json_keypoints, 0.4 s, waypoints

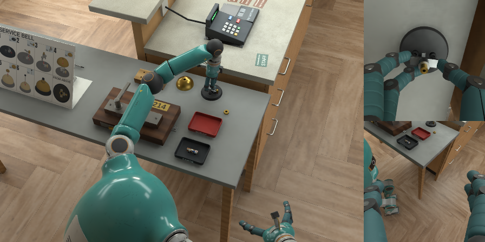R 344 -323 271, 28 78 -56, 96 -26 11, 126, tips 0 -75 146, 12 74 147, -12 74 147. L 643 386 53, -2 4 -100, 82 57 1, 27, tips 0 28 145, 12 -28 147, -12 -4 145. Base. Camera -147 -720 1520, 30 54 -79, 84 -54 -5
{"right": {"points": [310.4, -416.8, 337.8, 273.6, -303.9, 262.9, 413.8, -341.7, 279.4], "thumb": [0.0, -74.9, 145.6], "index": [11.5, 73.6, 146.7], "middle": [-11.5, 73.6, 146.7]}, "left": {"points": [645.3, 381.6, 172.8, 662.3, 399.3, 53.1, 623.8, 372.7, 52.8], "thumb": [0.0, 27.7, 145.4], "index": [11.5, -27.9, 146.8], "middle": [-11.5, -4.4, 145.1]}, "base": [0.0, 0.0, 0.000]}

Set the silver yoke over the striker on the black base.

{"right": {"points": [310.4, -416.9, 337.8, 273.6, -303.9, 262.8, 413.8, -341.8, 279.4]}, "left": {"points": [644.6, 381.8, 166.9, 655.4, 395.1, 47.0, 629.1, 376.9, 46.9], "thumb": [0.0, 23.5, 144.4], "index": [11.5, -21.7, 145.8], "middle": [-11.5, -4.4, 145.6]}}
